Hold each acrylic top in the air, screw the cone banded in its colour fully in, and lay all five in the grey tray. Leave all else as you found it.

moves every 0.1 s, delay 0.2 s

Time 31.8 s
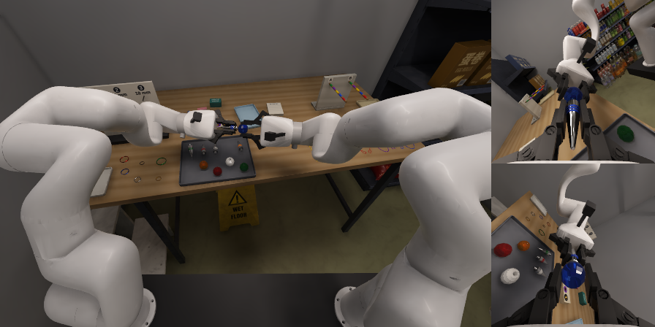C548 R498616393402504517505413549033e568554295 L487616395598497483488558419023e422564315

R501500501513499498500 L500500499486500502500
R501500501537498494500 L500500499463501506500
R500499500556498491500 L500500500444502510500
R500499500564498490500 L500500500436502511500
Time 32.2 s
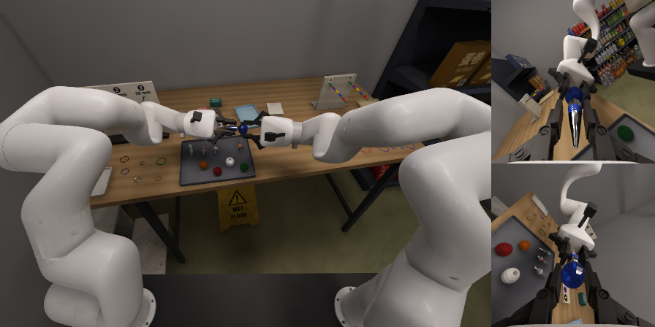C548 R498616393402504517504411545033e568554295 L487616396598497483487554417030e422564315

R500499500566498490500e497500499 L500500500434502511500
R500500500566498489500e496501499 L500500499434502511500
R499500500565498489500 L501500500434503511500
R500500500565498489500 L501500500434503511500
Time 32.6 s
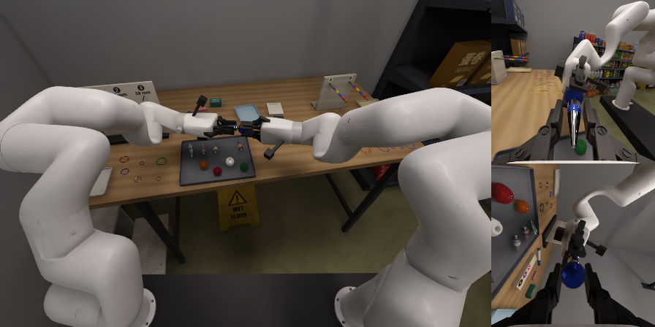C548 R498616393402503517491406468033e568554295 L487616396599497483483476404030e422564315

R501500500565498489500 L500500500434502511500e503500500
R500500500566497489500 L499500500434502511500
R500499500566498489500 L500499500434502511500
R500500501566498489500 L500500501435502511500
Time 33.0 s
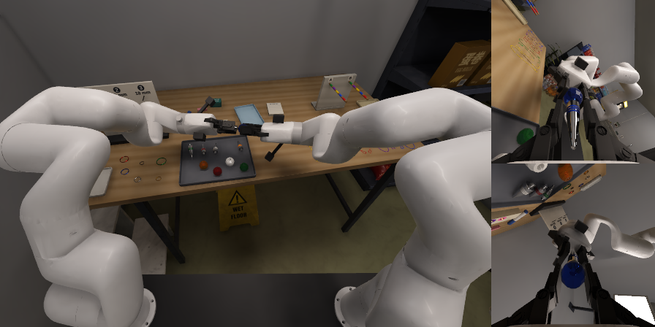C548 R498616393402503517483456412033e567554295 L487616395598496483488415449030e422564315

R500500499566498489500e497500498 L500500500435502511500
R500500499566498489500e496500498 L500500500434503511500
R500500500565498489500 L500500500434503511500
R500500501565498489500 L500500500434503511500
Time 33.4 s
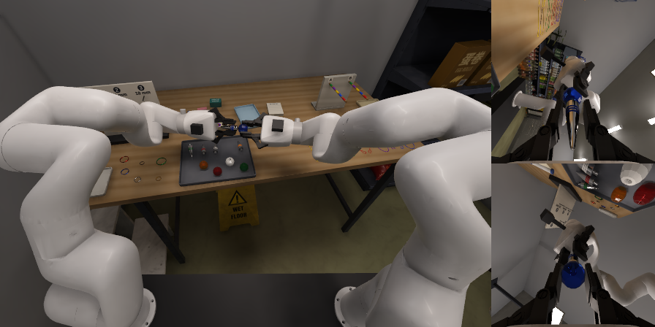C548 R498615393401503517486543411033e566554295 L487616396599496483502406534030e422564315

R500500500566498489500 L500500500435502511500
R500500500566498489500 L500500500434502512500
R500500500566498489500 L501500499434502511500e503500499
R500499500566497489500 L500500500434502511500
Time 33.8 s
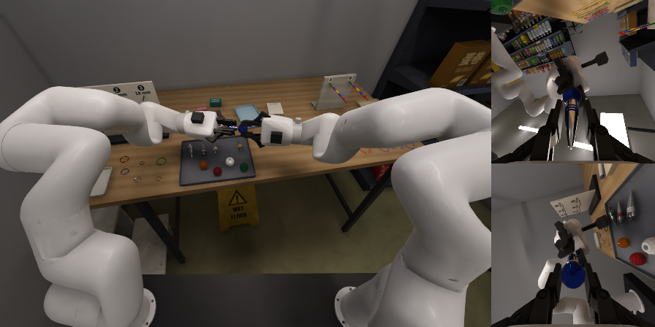C548 R498616393402503517501599487033e566554294 L487616396599496483516478596030e422564315

R499499499566497489500e496501499 L499501500434502511500
R500500500565498489500e495501499 L499500500434503511500
R500500500566498489500 L500500500434503511500
R500500500566498489500 L501500500435503511500
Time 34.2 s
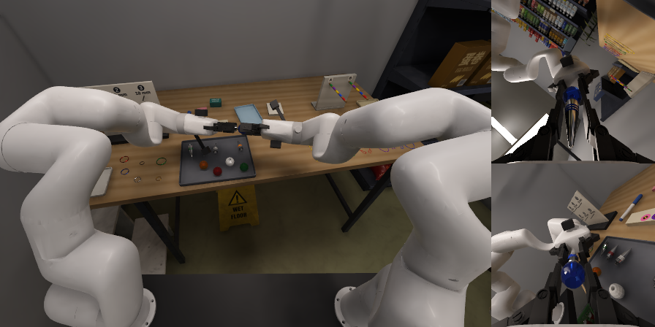C548 R498615393401503517514572568033e565554294 L487616396599497484515562577030e422564315

R501500501566498489500 L500500500434502511500
R500500500566498489500 L500500500434502511500
R500500500553498491500 L499500500447502509500
R500500500530499495500 L500500500470501505500
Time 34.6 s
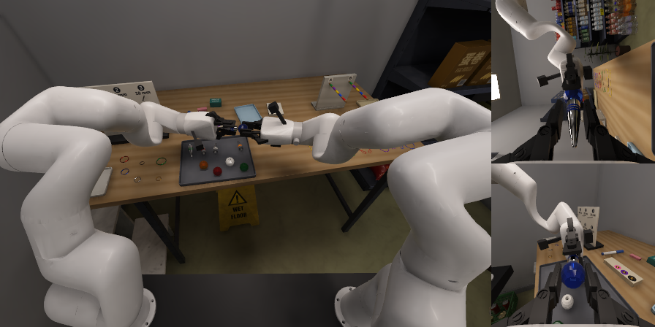C548 R498616393401503517517491598033e564554294 L487616395598496483504600500030e422564315

R500499500
hold
hold
L501500500501500500470
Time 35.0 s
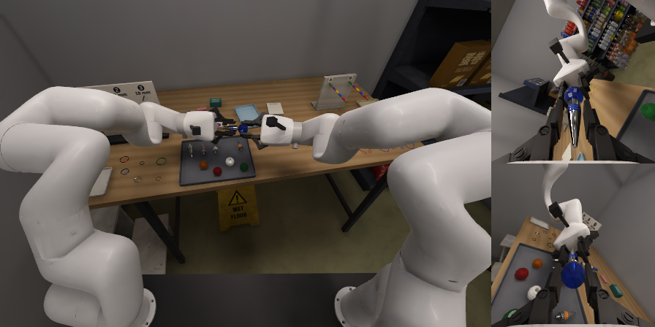C548 R498616393402504517512445583033e564554294 L487616396599496483495588453030e422564315

hold
hold
hold
R500501500496500501500 L500500500504500499500
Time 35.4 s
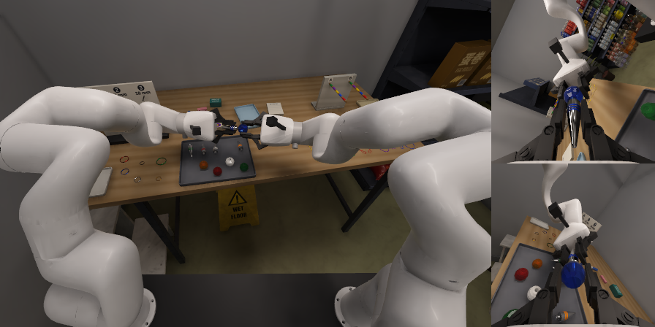C548 R498615393402503517513446583033e564554294 L487616396599497484495589454020e422564315

R500501500476500504500e497501500 L500500500524500496500
R500501500453501508500e498500500 L500500500547499492500
R500500500438502510500e500500499 L500499500562498490500
R500500500435502510500e502499499 L500499500565498489500
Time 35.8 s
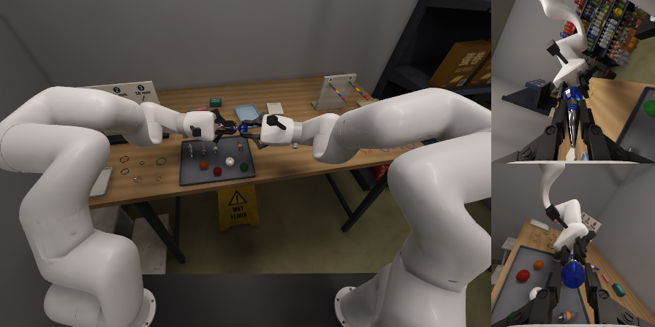C548 R498615393401503517514455588033e564554294 L487616395599497483497593463019e422564315

R500500500434502511500e502499500 L500499500566498489500
R500500500435502511500e502499500 L500500500566498489500
R500500499435502511500e502499500 L501500500566497489500e503500499
R500500499434502511500e502499500 L501500500566498488500e503500500
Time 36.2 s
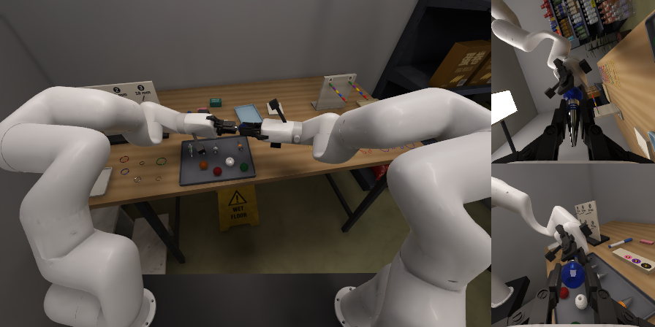C548 R498615393401503517517538591033e564554294 L487616395598497483511589545019e422564315

R499500499434502511500e502500500 L500500500565498489500e502501501
R499500500434502511500e501500501 L499500500565498489500e501500501
R499499499435502511500e501500501 L500500500566498489500
R500499499434502512500 L501500501567498488500
